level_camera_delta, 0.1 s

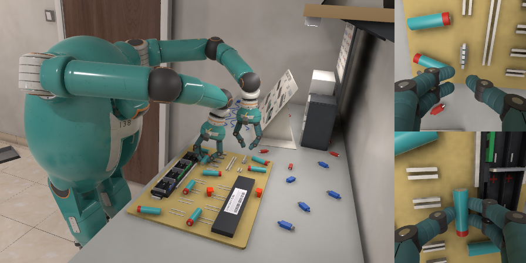R 63 523 1009, -16 99 6, -93 -17 32, 12, tips 0 -13 145, 12 16 146, -12 16 146. L 218 476 1046, 8 100 -3, -93 9 35, 13, tips 0 16 146, 12 -15 146, -12 -15 147. Base. Camera 550, 2 38 92, 100 -6 0

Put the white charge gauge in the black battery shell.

R500492499500500500488t500514493i500487494m500488495 L496511490500500500499t500500500i500500501m500500501 B500500500
